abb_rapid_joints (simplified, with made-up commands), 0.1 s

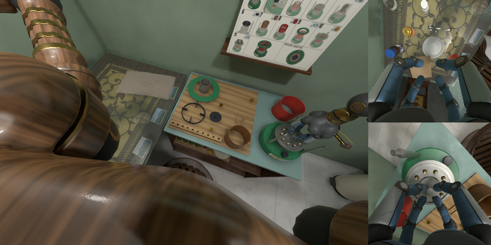R joints 83 83 -99 120 78 -86 -47, 525 -464 928, 0 -2 -100, 10 100 -2, 33, tips 0 -26 179, 26 0 179, 0 26 179, -25 0 179. L joints 45 99 72 115 -106 -103 -11, -7 732 1211, 0 0 -100, 88 -47 0, 50, tips 0 35 179, 35 0 178, 0 -35 178, -35 0 178. Torso joints 334. Base. Camera 90 23 1556, 39 16 -91, 37 -93 0
T_ROB_R: MoveAbsJ [83.4,83.1,-99.1,120.0,78.5,-86.3,-46.9], v10, fine, tool0;
T_ROB_R: g_MoveTo 32.6;
T_ROB_R: Set_thumb [0.0,-26.2,179.1];
T_ROB_R: Set_index [26.4,-0.2,179.4];
T_ROB_R: Set_middle [0.1,26.0,178.9];
T_ROB_R: Set_ring [-25.4,-0.1,178.9];
T_ROB_L: MoveAbsJ [45.2,98.7,71.5,115.2,-106.0,-102.8,-11.5], v10, fine, tool0;
T_ROB_L: g_MoveTo 50.1;
T_ROB_L: Set_thumb [0.0,35.2,178.7];
T_ROB_L: Set_index [34.5,0.0,178.5];
T_ROB_L: Set_middle [0.0,-34.5,178.5];
T_ROB_L: Set_ring [-34.5,0.0,178.5];
Set_torso [333.8];
Set_base [0.0,0.0,0.0];

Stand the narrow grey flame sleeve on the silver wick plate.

T_ROB_R: MoveAbsJ [82.2,83.4,-98.1,120.2,79.2,-87.0,-45.6], v50, fine, tool0;
T_ROB_R: g_MoveTo 38.9;
T_ROB_R: Set_thumb [0.0,-31.2,179.1];
T_ROB_R: Set_index [31.4,-0.3,179.4];
T_ROB_R: Set_middle [0.1,31.0,178.9];
T_ROB_R: Set_ring [-31.4,-0.1,178.9];
T_ROB_L: MoveAbsJ [45.2,98.7,71.5,115.2,-106.0,-102.8,-11.4], v10, fine, tool0;
T_ROB_L: g_MoveTo 50.5;
T_ROB_L: Set_index [34.9,0.0,178.6];
T_ROB_L: Set_middle [0.0,-34.9,178.6];
T_ROB_L: Set_ring [-34.9,0.0,178.6];
